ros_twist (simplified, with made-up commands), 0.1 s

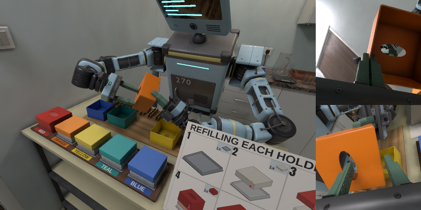R 482 -141 1060, -47 80 -37, 84 27 -48, 58. L 464 -57 1085, 7 -84 54, -28 -53 -80, 1. Base. Camera 941 194 1339, -79 -38 -49, -46 88 5

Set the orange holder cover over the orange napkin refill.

right_twist: {linear: {x: -0.002, y: 0.007, z: -0.004}, angular: {x: 0.00, y: 0.00, z: 0.00}}
right_gripper: {position: 0.058}
left_twist: {linear: {x: 0.000, y: 0.000, z: 0.000}, angular: {x: 0.00, y: 0.00, z: 0.00}}
left_gripper: {position: 0.000}
cmd_vel: {linear: {x: 0.000, y: 0.000}, angular: {z: 0.00}}
